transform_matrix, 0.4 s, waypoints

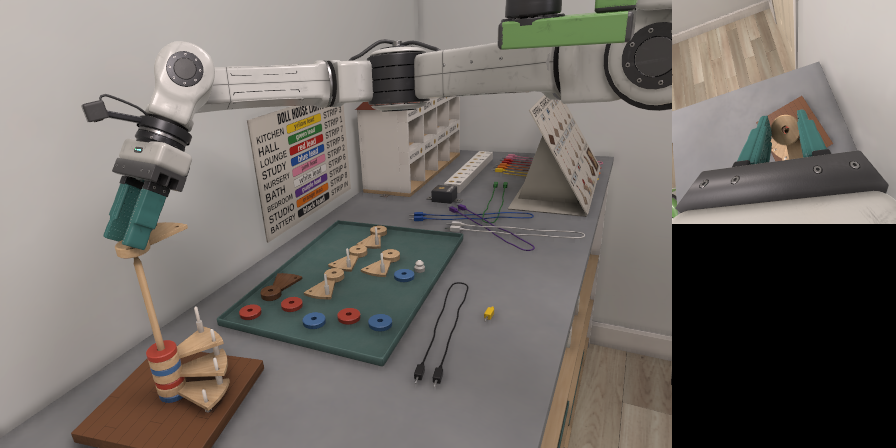R 902 323 281, 8 60 -80, 99 -14 0, 38. Base. Camera 351 672 509, 51 -77 -38, -85 -51 -10
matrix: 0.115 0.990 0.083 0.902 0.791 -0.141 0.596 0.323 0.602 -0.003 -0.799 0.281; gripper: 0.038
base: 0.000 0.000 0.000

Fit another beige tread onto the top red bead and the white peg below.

matrix: 0.115 0.990 0.083 0.902 0.790 -0.142 0.596 0.322 0.602 -0.003 -0.798 0.178; gripper: 0.030
